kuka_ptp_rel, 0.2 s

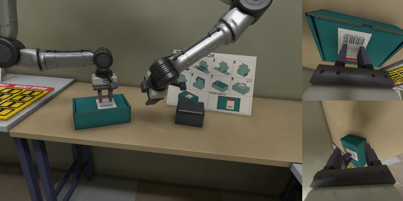R joints -50 50 -65 112 -89 -61 21, -73 -222 158, 69 16 -71, -69 -16 -71, 60. L joints -9 11 -85 104 -9 -92 97, 17 -47 102, 2 0 -100, -22 97 0, 30. Torso joints 605. Base. Camera -770 -123 457, 90 -14 -42, -13 -99 5

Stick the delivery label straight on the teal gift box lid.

R: PTP_REL {A1 0.22, A2 -0.22, A3 0.06, A4 0.11, A5 0.17, A6 0.19, A7 -0.29}
L: PTP_REL {A1 -1.50, A2 -0.32, A3 -0.90, A4 -1.14, A5 -1.80, A6 0.69, A7 0.97}
